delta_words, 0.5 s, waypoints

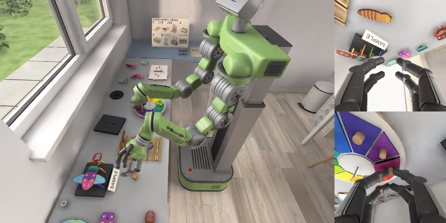R -190 783 871, -23 84 48, -91 -1 -42, 8, tips 18 -11 147, 18 13 147, -18 7 145, -18 -7 145. L -172 685 346, -51 77 -39, 61 0 -79, 25, tips 18 21 146, 18 -21 147, -18 -20 147, -18 20 147. Base. Camera 840, 1 70 72, 100 -2 0

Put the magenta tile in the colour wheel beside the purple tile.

R down 7 near 2 tipaway 0 close 8t500503499i500495498m500498499r500502499 L right 0 open 1t500500500i500500500m500500500r500500500 B500500500
